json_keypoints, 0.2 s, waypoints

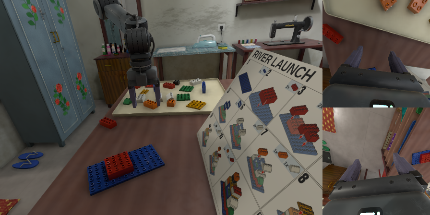R 280 -146 213, 0 0 -100, 0 100 0, 94. L 244 302 88, 0 0 -100, 37 93 0, 75. Base. Camera 809 172 351, -85 28 -45, 35 93 -9
{"right": {"points": [280.2, -146.3, 333.1, 280.2, -203.2, 213.1, 280.2, -89.2, 213.1]}, "left": {"points": [244.2, 302.2, 207.9, 262.3, 346.5, 88.0, 226.7, 258.2, 87.8]}, "base": [0.0, 0.0, 0.000]}

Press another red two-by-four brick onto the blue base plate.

{"right": {"points": [280.3, -146.0, 333.2, 280.4, -203.0, 213.3, 280.4, -89.0, 213.2]}, "left": {"points": [199.8, 332.4, 205.5, 221.6, 375.0, 85.6, 177.6, 290.5, 85.4]}, "base": [-0.2, 0.3, 0.000]}
